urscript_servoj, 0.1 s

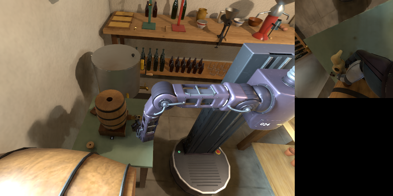R joints -4 97 -81 92 72 -55 -8, -62 -588 100, -91 -41 -2, 2 0 -100, 11, tips 13 23 104, 13 54 105, 5 38 52, -9 36 47, -18 35 43. Torso joints 657. Base. Camera 435 -561 841, -67 5 -74, 2 100 5
servoj([-0.0635, 1.6977, -1.4060, 1.5996, 1.2504, -0.9680, -0.1480])
rq_move(222)
set_thumb([0.013, 0.023, 0.104])
set_index([0.013, 0.054, 0.105])
set_middle([0.005, 0.038, 0.052])
set_ring([-0.009, 0.036, 0.047])
set_little([-0.018, 0.035, 0.043])
set_torso([0.657])
set_base([0.000, 0.000, 0.0000])

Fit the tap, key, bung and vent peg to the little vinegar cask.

servoj([-0.0643, 1.6937, -1.4066, 1.5680, 1.2671, -0.9584, -0.1796])
rq_move(255)
set_thumb([0.015, 0.042, 0.098])
set_index([0.016, 0.034, 0.098])
set_ring([-0.009, 0.035, 0.047])
set_little([-0.018, 0.036, 0.042])
set_base([0.000, 0.000, 0.0003])
